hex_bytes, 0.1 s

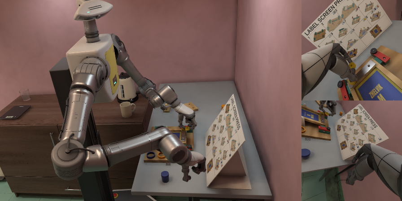R 89 770 815, 0 100 0, 76 0 65, 17, tips 16 27 122, 17 75 123, 7 47 80, -11 43 71. L 116 819 1230, 1 100 0, -93 1 37, 9, tips 17 -33 122, 18 -69 123, 7 -48 68, -11 -47 60. Base. Camera 922, -5 45 89, 99 11 0

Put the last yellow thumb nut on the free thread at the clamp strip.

800800800800800800D598008008008008008008008008008008008008B182E8217FF809814FFF800800800800800800800800800800800800800800800
